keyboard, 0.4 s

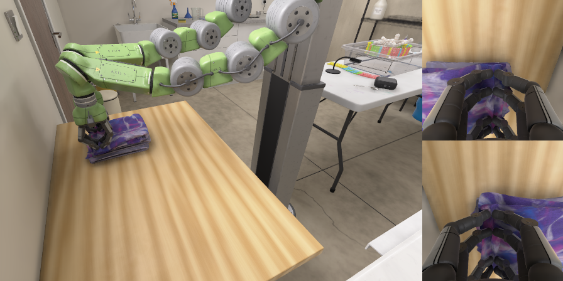R -426 455 743, 0 100 -1, 90 1 44, 0, tips 18 -10 142, 18 6 141, -18 7 141, -18 -8 141. L -373 455 638, 0 100 0, -90 0 -44, 0, tips 18 9 143, 18 -6 141, -18 -8 141, -18 7 141. Base. Camera 518, 1 57 82, 100 -1 0

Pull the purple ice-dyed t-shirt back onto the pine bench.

R> d4 w2 thumb 0 1 -1 index 0 -2 -1 middle 0 -3 0 ring 0 1 -1 L> d5 r1 w2 thumb 0 -2 -2 index 0 4 -2 middle 0 4 -2 ring 0 -4 -2
